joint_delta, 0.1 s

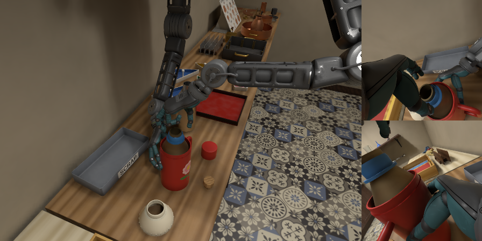R joints 2 -5 -22 41 124 -30 -72, 385 82 109, -2 88 -47, 100 3 1, 96, tips 15 -13 122, 21 103 125, 4 101 126, -12 97 123. L joints 14 46 -60 116 18 -48 28, 379 99 276, 1 0 -100, -78 63 -1, 73, tips 15 -3 125, 24 -91 126, 6 -91 125, -10 -40 66. Torso joints 722. Base. Camera 815 550 802, -55 -55 -63, -72 70 3

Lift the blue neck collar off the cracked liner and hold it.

R500500500500500500499490t499546501i500467504m500477499r500494501 L496486495457495531491493t500496500i500504500m500505500r500500500 B500500500
